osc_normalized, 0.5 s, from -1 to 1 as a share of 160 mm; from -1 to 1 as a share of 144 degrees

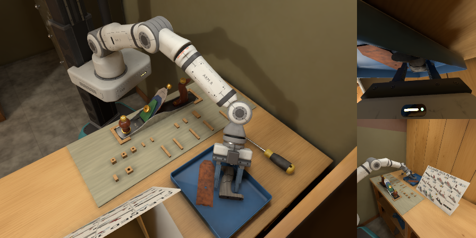R 832 -246 840, 28 -65 -71, 92 39 0, 50. Camera 893 -594 1510, -38 54 -75, 81 58 1

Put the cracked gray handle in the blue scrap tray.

[-0.061, 0.145, 0.271, 0.000, 0.000, 0.000, 0.09]
